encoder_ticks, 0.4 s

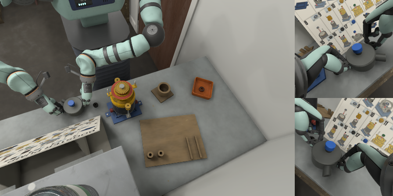R joints 64 89 -99 123 11 -24 117, 406 -286 38, -3 33 -94, 100 9 0, 4, tips 14 26 104, 13 48 105, 6 37 55. L joints 82 7 -92 90 50 -80 141, 406 -185 39, -4 -32 -95, -99 11 0, 3, tips 14 -28 104, 13 -49 105, 5 -38 53. Torso joints 229. Base. Camera 803 -100 760, -38 25 -89, 40 91 8
2775,3065,918,3452,2174,1771,3381,4,14,26,104,13,48,105,6,37,55,2984,2125,997,3069,2619,1143,3655,3,14,-28,104,13,-49,105,5,-38,53,229,0,0,2048

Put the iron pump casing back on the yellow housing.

2834,3098,887,3482,2236,1773,3337,0,15,51,94,18,24,93,6,37,54,3013,2140,1012,3101,2659,1115,3668,0,16,-53,92,18,-26,93,5,-38,53,229,0,0,2048
